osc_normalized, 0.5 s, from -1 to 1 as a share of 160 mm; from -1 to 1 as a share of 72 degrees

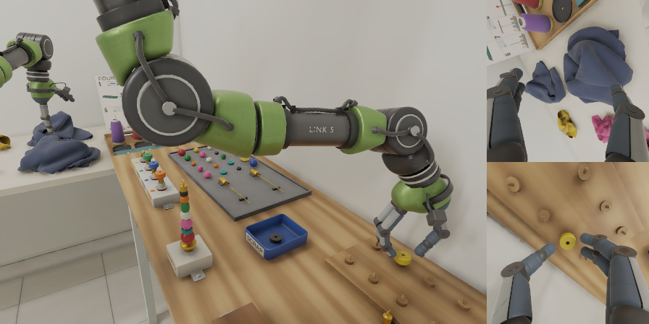R 372 -640 52, 0 1 -100, -30 95 1, 37, tips 0 -27 146, 12 26 146, -12 27 146. L 520 466 149, 49 27 -83, -80 -25 -55, 126, tips 0 75 145, 12 -74 147, -12 -74 147. Base. Camera -157 -542 419, 84 37 -40, 41 -91 1

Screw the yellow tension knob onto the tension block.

[0.001, -0.005, -0.069, 0.000, 0.000, 0.000, 0.42, 0.000, 0.000, 0.000, 0.000, 0.000, 0.000, 0.000, 0.000, 0.000, 0.000, 0.000, 0.000, 0.000, 0.000, 0.000, -1.00, 0.000, 0.000, 0.000, 0.000, 0.000, 0.000, 0.000, 0.000, 0.000, 0.000, 0.000, 0.000]
